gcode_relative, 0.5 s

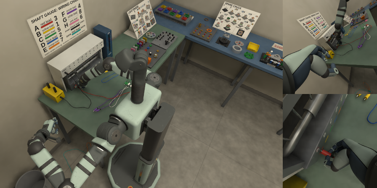R 666 -83 890, 57 51 -64, -3 -77 -64, 2, tips 14 28 90, 15 48 91, 6 37 53, -8 36 47. L 392 302 1100, 5 -41 -91, -66 67 -33, 14, tips 14 -21 90, 14 -58 92, 5 -37 62, -8 -34 56. Base. Camera -226 521 2106, 28 -55 -79, -84 -54 8

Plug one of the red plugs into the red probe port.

T1 G91 G1 X3.6 Y-1.8 Z2.6 A0.0 B0.0 C0.0 S0.0
T1 M100 (thumb) 0.5 2.1 -1.7
T1 M100 (index) 0.1 -1.9 -1.4
T2 G91 G1 X0.3 Y0.0 Z-0.1 A0.0 B0.0 C0.0 S13.3
